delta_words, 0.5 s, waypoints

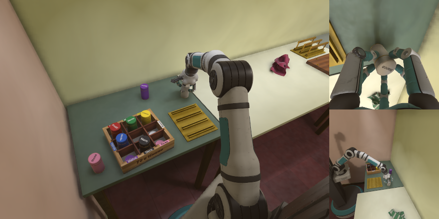R 139 704 900, -4 93 37, 50 -30 81, 51, tips 0 -33 146, 31 -10 147, 22 30 147, -19 26 147, -30 -10 147. Base. Camera 786, 1 71 70, 100 -1 0

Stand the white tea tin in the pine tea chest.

R left 11 up 46 near 19 ccw 1 close 20t500517494i480507491m486482492r513483490l521507490 B500500500
